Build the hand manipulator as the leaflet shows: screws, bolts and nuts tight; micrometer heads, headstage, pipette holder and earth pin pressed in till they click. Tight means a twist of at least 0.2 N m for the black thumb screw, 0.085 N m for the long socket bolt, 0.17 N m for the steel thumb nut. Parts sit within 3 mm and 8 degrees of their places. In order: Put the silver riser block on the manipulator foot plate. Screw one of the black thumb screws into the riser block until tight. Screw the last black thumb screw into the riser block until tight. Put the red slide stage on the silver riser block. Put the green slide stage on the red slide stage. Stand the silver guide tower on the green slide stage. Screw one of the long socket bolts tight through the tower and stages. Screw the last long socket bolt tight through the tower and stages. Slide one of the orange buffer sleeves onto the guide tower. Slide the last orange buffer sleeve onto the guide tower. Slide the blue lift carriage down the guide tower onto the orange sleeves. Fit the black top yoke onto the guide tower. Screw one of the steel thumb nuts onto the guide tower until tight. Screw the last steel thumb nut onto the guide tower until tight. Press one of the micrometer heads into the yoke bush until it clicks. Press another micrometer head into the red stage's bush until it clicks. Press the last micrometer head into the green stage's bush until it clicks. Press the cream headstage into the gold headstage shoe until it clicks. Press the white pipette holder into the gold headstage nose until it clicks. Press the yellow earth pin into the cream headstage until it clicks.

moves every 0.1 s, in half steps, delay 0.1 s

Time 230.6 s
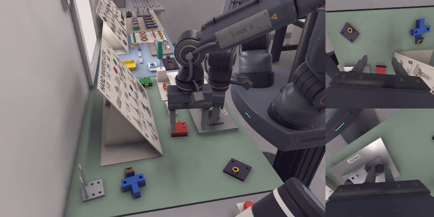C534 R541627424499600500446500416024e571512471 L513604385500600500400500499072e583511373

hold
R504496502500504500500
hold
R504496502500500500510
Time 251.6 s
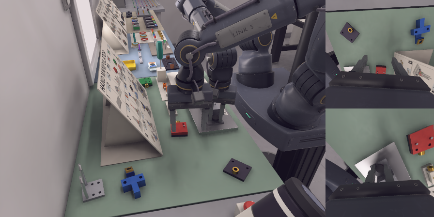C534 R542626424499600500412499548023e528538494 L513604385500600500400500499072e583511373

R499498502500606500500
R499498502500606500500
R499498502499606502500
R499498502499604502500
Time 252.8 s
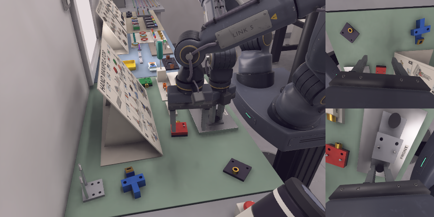C534 R542626423500600500596500529023e544522487 L513604385500600500400500499072e583511373

R502498505499606502500
R502498505499604502500
R502498505500606500500
R502498505500606500500
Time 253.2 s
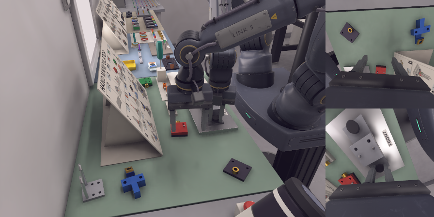C534 R542626423499600499588500453023e551517483 L513604385500600500400500499072e583511373

R502498505500606500500
R502498505500606500500
R503498504500608500500
R503498504500608500500
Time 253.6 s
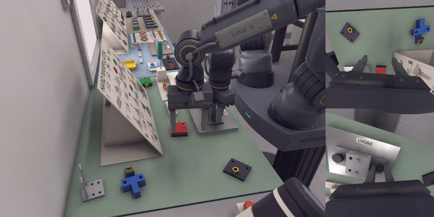C534 R542626423499600500531500405023e559514479 L513604385500600500400500499072e583511373

R503498504500610500500
R501498503500610500500
R500498504499602502500
R500498504499568502500
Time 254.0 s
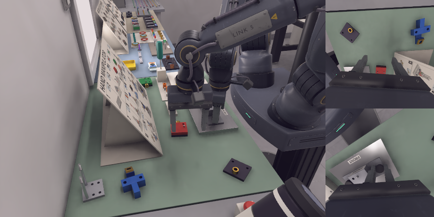C534 R542626423499600500446500416025e567513474 L513604385500600500400500499072e583511373

R501498503500528500500
hold
R503498504500502500500
hold
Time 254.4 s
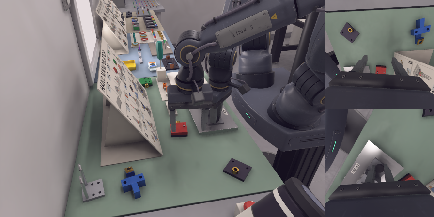C534 R542626424499600500437499423023e568512473 L513604385500600500400500499072e583511373

R503498504500500500510
hold
hold
hold
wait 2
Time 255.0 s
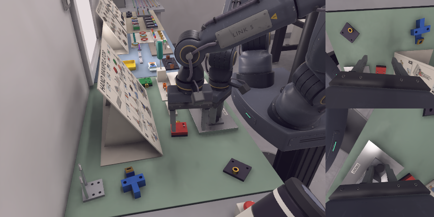C534 R542626424499600500437500423033e568512473 L513604385500600500400500499072e583511373

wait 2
R502468501e500490518
R497440505500498500503
R477442529500480500500
R455462556500456500507 L501500507
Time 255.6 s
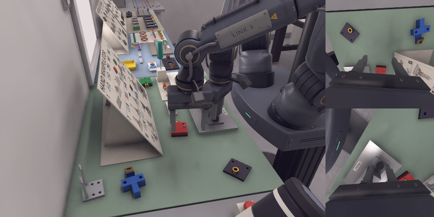C534 R541619424499600500438500421033e568509480 L513604385500600500400500499072e583511373

R436480578500438500500 L497510530
R429492588500430500504 L494524555
R427498594500428500500 L491536580
R425498593500426500504 L488544599
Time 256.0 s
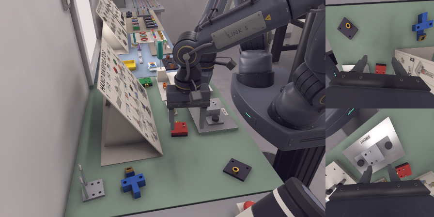C534 R527615441499600500480499402045e560508496 L512608393500600500400500499072e578512376

R425496593502426501500 L487548607
R423496596502424501505 L486550604
R425498593502424501500 L492550574
R426498591500424500504 L496548540
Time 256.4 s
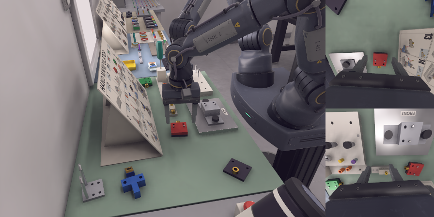C534 R508615464500600500541500409054e554511510 L509620415500600500400500499072e565517383

R424496590500424500500 L499530515
R424496594502424501504
R428498592502426501500 L502498501
R424498595500424500505
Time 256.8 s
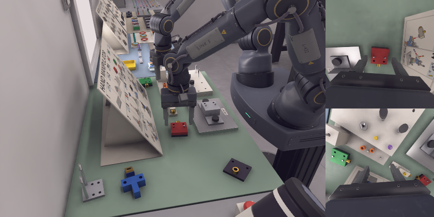C534 R492614483500600500583500444061e548516521 L509624417500600500400500499072e562518384

R423498592500424500500
R427500589501422503504
R441512583501424503500
R459530571500430500500
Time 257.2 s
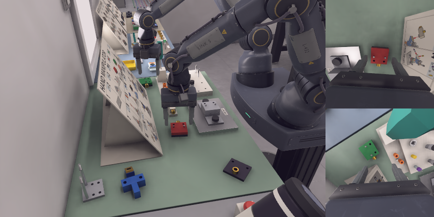C534 R477615502500600500600500496070e542523530 L509624417500600500400500499072e562518384

R486546544500450500500
R507550519501474503500
R513530502501492503500
R506508501
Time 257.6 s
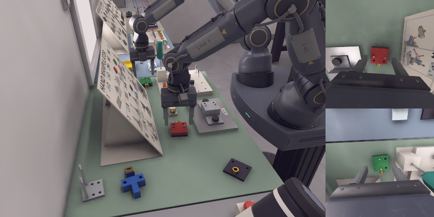C534 R475624508500600500598500520070e540528534 L509624418500600500400500499072e562518384

R503500499500500500500
hold
hold
hold
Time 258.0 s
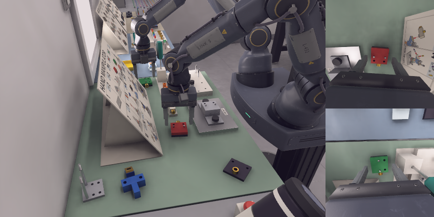C534 R476624508500600500598500520070e539528534 L509624417500600500400500499072e562518384

hold
hold
R501496498
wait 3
L503516499
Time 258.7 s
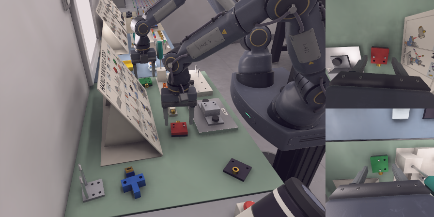C534 R476624508500600500598500520070e539528534 L509624418500600500400500499072e562518384

L503532499
L503538499
L502534501
L503520499
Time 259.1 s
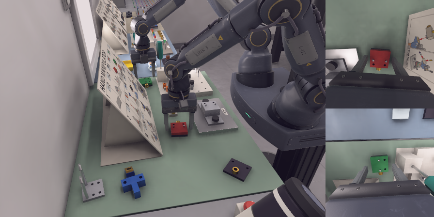C534 R476624508500600500598500520070e539528534 L509631418500600500400500499072e558521385

L503508499
hold
L502498501500500500460
L502498501500500500460
L502498501500500500460
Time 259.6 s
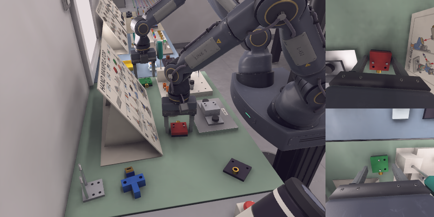C534 R476624508500600500598500520070e539528534 L509633418500600500400500499067e558521385

hold
L501498498500500500460
L501498498500500500490
L500498500500500500490
L502498501500500500490
hold
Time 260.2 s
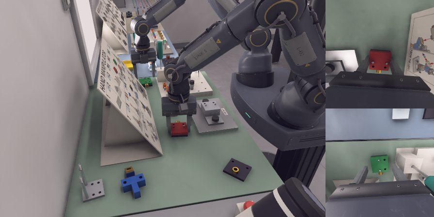C534 R476624508500600500598500520070e539528534 L509633418500600500400500499056e558522385

hold
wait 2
L503484499
L505470503
L527450517500496500500
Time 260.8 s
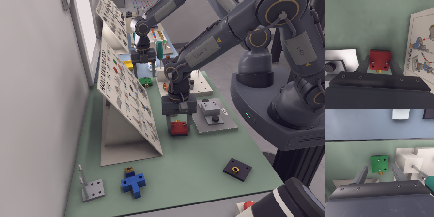C534 R476624508500600500598500520070e539528534 L510629418500600500400500499056e559520385

L553436534500494500500
L576434550500492500500
L587442559500490500500
L594456563500490500500
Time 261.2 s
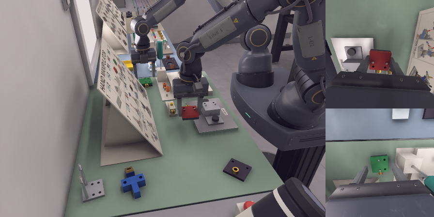C534 R476624508500600500598500520070e539528534 L524617428500600500400500493056e572511387

L593472560501490498500
L574496549501492498500
L548516529
L524518514501498498500
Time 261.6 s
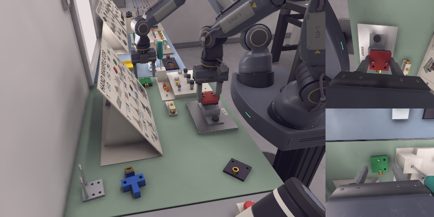C534 R476624508500600500598500520070e539528534 L539616438500600500401500488056e578507391

hold
L502498501
hold
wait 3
L501504498499500502500
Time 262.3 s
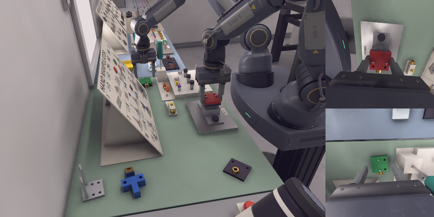C534 R476624508500600500598500520070e539528534 L540616438501600501401501487056e577507391

L501508498
L503510499
L503512499
L503512499
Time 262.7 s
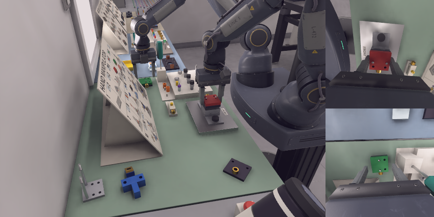C534 R476624508500600500598500520070e539528534 L540619438500600500401500487056e576508392

L503510499
L503506499
hold
hold
R502516501 L501502498500498500510
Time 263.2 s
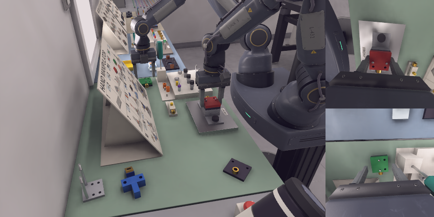C534 R476624508500600500598500520070e539528534 L540620438500600500401500487056e575508392

R502532501 L501502498500498500508
R503538499
R501532498 L503502499
R502518501
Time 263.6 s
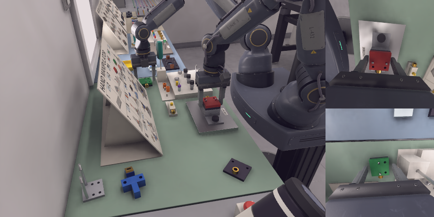C534 R476631508500600500598500520070e537531534 L539621438500600500401500486066e574508393

hold
hold
R503498499500500500460
R503498499500500500460
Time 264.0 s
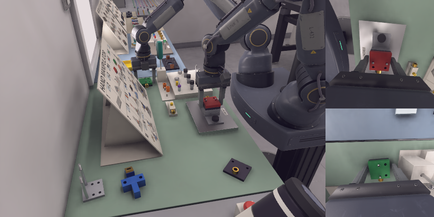C534 R476632508500600500598500520070e536531534 L540621438500600500401500486064e575508393

R503498499500500500460
R501498498500500500460
R501498498500500500490
R503498499500500500490
R502498501500500500490
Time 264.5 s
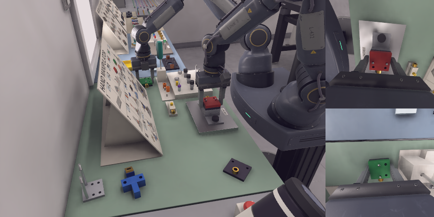C534 R476632508500600500598500520056e536531534 L540621438500600500401500486064e575508393

hold
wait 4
R503486499 L502474501
R502468496500498500500 L498450495499498502500
R498436486500490500500 L481446471498488504500
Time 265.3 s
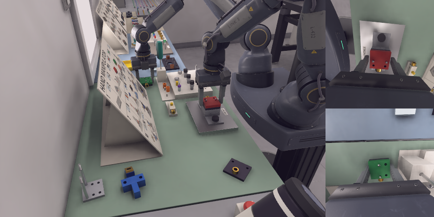C534 R476628508501600500598500522056e537530534 L539614437499600500401499485064e578507391

R494412475500482500500 L461460442499474506500
R496394463500474500500 L444476418498462508500
R505390458500468500500 L436486407498454510500
R507390457500464500500 L432492401498452513500
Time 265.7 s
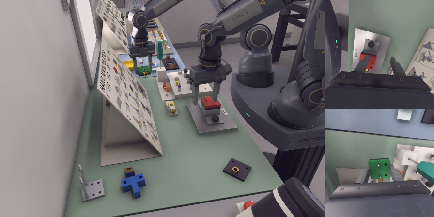C534 R475606500500600500591500541056e542524532 L526609420494600498410493457064e584506386

R508392460500464500500 L434492402500454513500
R507388457500464500500 L432490401500454513500
R512394452500464500500 L431490403501454512500
R529416443500460500500 L431490403503454512500
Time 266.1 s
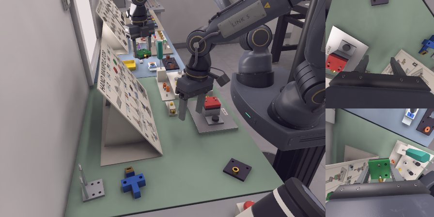C534 R477584491500600500577500564056e546519528 L511608399486599495431487429064e584507382

R549442435500456500500 L432490401502454514500
R570486432500458500500 L433490404504454515500
R582520430500462500500 L431492403505454513503
R586538430500464500500 L428490404507454514500
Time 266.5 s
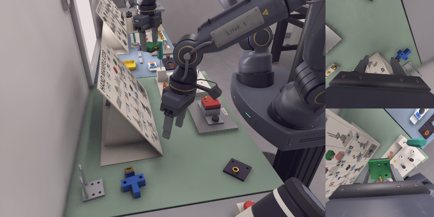C534 R492583476500600501554499584056e551515526 L496606378479597493460485410064e579510380

R587542433498464499500 L424490408507452517500
R586540435498464499500 L414492426507452517500
R584540436500466500500 L401494446508454515500
R585542434500466500500e491504482 L389496467510454516500
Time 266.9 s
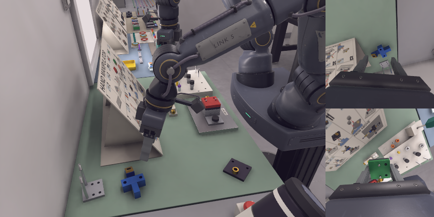C534 R508591463500600501533500595056e553513524 L480605364472596490491488401067e568517378

R587542433498464499500 L383498480510454516500
R585540434498464499500 L384498487510458516500
R586540435500464500500 L390498490510460516500
R584540436500466500500 L416512491507472512500
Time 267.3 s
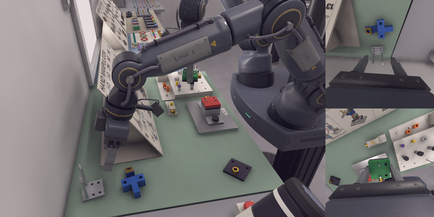C534 R528602447500600501503499600056e550514518 L453605359465593488527497404067e550531381

R580540439498468499500 L444526496505484509500
R563542452498474499500 L474522499
R540540472500484500500 L493506501
R519524489
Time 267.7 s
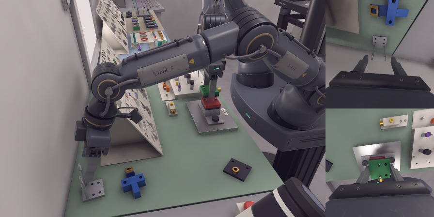C534 R539610438500600500488500599056e546516508 L447609358463592487531500405067e544538381

hold
hold
hold
hold
R502498501
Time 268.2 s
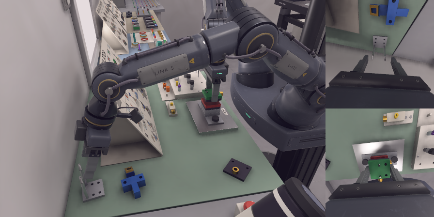C534 R540611438500600500487500599056e546517507 L447608358463592487531499405067e545538381

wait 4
R501500503 L501498503
hold
R501498503
hold
hold
R502502501
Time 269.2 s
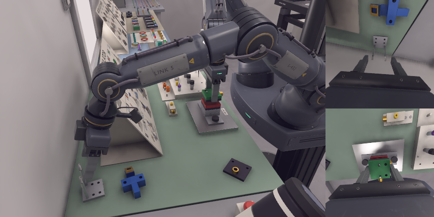C534 R540611438500600500487500599056e546517507 L447608358463592487531499405067e544538381

R502508501
R502510501
R501510503
R501510503
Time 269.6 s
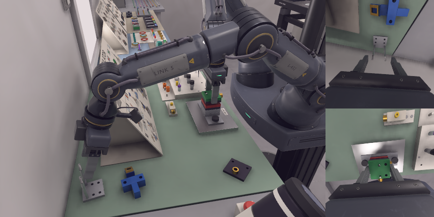C534 R539613438500600500487500599056e545517507 L447608358463592487531499405067e544538381

R502512501
hold
hold
hold
R501502503500498500510 L496516500
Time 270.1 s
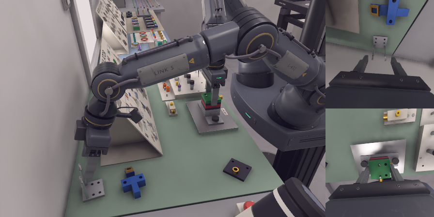C534 R540615438500600500487500599056e544518506 L447608358463592487531499405067e544538381

R501502503500498500508 L489536499
R501502503500500500500 L484548497
L484544497500498500500
R502500501 L484540497
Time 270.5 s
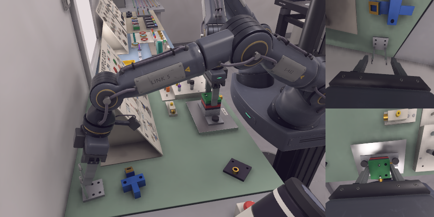C534 R539615438500600500487500599064e544518506 L444618357464592487532500405067e540545381

L486536496500500500500
L495522497
hold
hold
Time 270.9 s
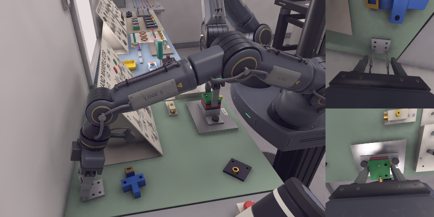C534 R539615438500600500487500599064e544518506 L442623357464592488532500405067e538550381

L501496503500500500460
L501498503500500500460
L502498501500500500460
hold
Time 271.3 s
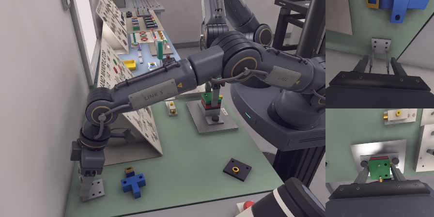C534 R539615438500600500487500599064e544518506 L442623357464592488532500405054e538550381

L502498501500500500460
L501498503499500502490
L501498503499500502490
L502498501500500500490
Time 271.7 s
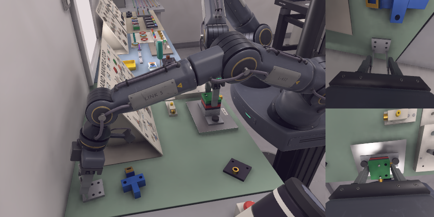C534 R540615438500600500487500599064e544518506 L442623357463592487532500405051e538550381

L502498501
hold
hold
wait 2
R502472501 L502484501
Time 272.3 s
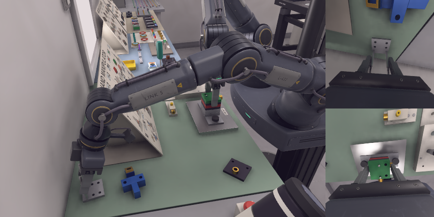C534 R540615438500600500487500599064e544518506 L442623357464592487532500405051e538550381

R501448507500502500495 L507468503
R502450534500514500500 L535452510
R501468567500526500488 L566444514
R502486594500538500500 L593446518
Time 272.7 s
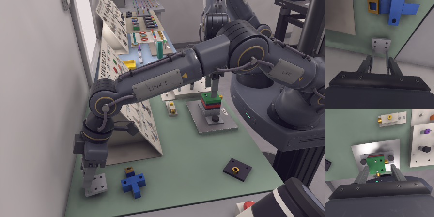C534 R539606447500600500500500600052e551513514 L451613358463592487532500405051e544539381

R502496607500544500488 L609452523
R500502613500548500500 L617458525501498498500
R499504615500548500493 L615460528501496498500
R499504615500548500500 L611464542502486496500
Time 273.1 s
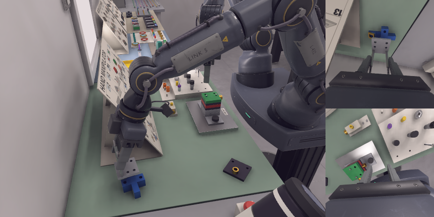C534 R539606468500600500531500595037e567508530 L472605363463592487533500406051e564518382

R500504611500546500492 L603470558505474494500
R500504613500546500500 L594478573506462492500
R501502614501546498493 L586482585506452492500
R501502614503548499500 L583486595503446493500
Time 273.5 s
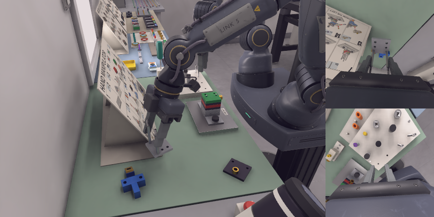C534 R539607496500600499565500576022e586505537 L495600380473594481560502420051e578507390

R500506606502544501500 L582486597503444495500
R501520573502530501500 L580486591501446494500e531482537
R501530545502518501500 L581486594501444494500
R500522518 L580486593499446497500
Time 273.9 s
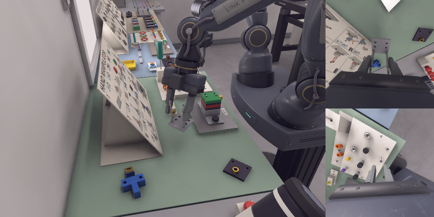C534 R539611509500600499578500562022e593504537 L510598397484595474584500445051e586503399

R502508505500502500500 L582486597496444498500
L583484595495444497500
L580486591494446499500
L580486593493446501500
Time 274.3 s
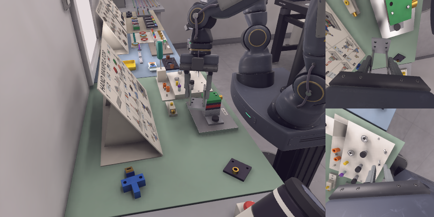C534 R539613510500600499579500561022e593504537 L529595420497594466599498488051e591501408

L577488590491450500500
L560500570493462501500
L540514546495474502500
L522514524497486501500
